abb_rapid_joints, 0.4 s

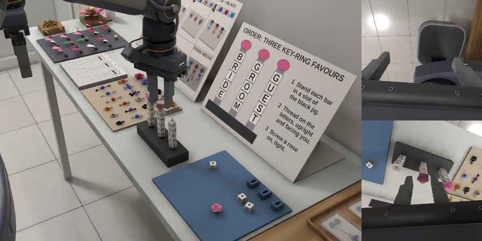R joints -51 69 -40 63 21 67 170, 529 87 134, 0 0 -100, -50 86 0, 31. L joints -15 -10 -2 132 -22 64 24, 262 217 230, 0 0 -100, 0 -100 0, 110. Torso joints 531. Base. Camera 230 -654 615, 35 75 -56, 91 -42 0
T_ROB_R: MoveAbsJ [-51.0,68.7,-39.6,63.3,21.1,66.7,169.9], vmax, fine, tool0;
T_ROB_R: g_MoveTo 30.8;
T_ROB_L: MoveAbsJ [-15.2,-10.0,-2.2,132.3,-22.2,64.2,23.9], vmax, fine, tool0;
T_ROB_L: g_MoveTo 110.0;
Set_torso [531.4];
Set_base [0.0,0.0,0.0];

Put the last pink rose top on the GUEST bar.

T_ROB_R: MoveAbsJ [-44.8,61.6,-32.6,71.3,11.6,61.3,131.4], vmax, fine, tool0;
T_ROB_R: g_MoveTo 31.0;
T_ROB_L: MoveAbsJ [-15.2,-10.1,-2.2,132.1,-22.2,64.4,23.9], vmax, fine, tool0;
Set_torso [530.3];
